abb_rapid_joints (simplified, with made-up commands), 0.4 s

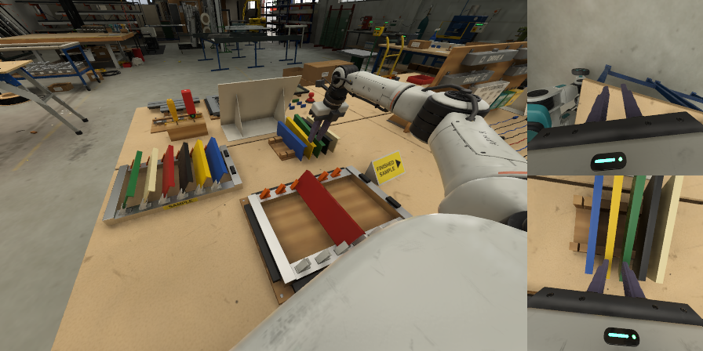R joints 90 64 -90 51 -89 76 1, 555 -598 98, 25 -3 -97, -23 -97 -3, 31. L joints 118 72 -105 113 102 -97 -36, 386 354 167, 0 -1 -100, 97 22 0, 29. Torso joints 364. Base. Head -34 43. Camera 132 -42 489, 61 -42 -68, -57 -82 0
T_ROB_R: MoveAbsJ [90.4,63.6,-89.7,51.4,-88.8,76.3,1.1], v10, fine, tool0;
T_ROB_R: g_MoveTo 31.2;
T_ROB_L: MoveAbsJ [117.6,72.2,-105.4,113.4,102.1,-96.7,-36.3], v10, fine, tool0;
T_ROB_L: g_MoveTo 29.0;
Set_torso [363.9];
Set_base [0.0,0.0,0.0];
Set_head [-34.4,43.0];

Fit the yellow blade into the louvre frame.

T_ROB_R: MoveAbsJ [87.4,61.8,-90.0,47.9,-87.2,73.2,-1.1], v40, fine, tool0;
T_ROB_R: g_MoveTo 0.2;
T_ROB_L: MoveAbsJ [117.6,72.2,-105.4,113.4,102.2,-96.8,-36.3], v10, fine, tool0;
Set_torso [361.9];
Set_base [0.2,-0.1,0.0];
Set_head [-34.3,43.0];
